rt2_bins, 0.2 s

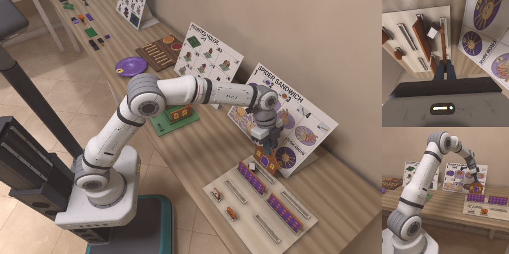R 710 32 161, 19 -32 -93, 86 52 0, 6. Base. Camera 433 -427 912, -1 62 -78, 100 -5 -5

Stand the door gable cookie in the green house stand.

0 109 143 139 135 125 128 255 128 128 128
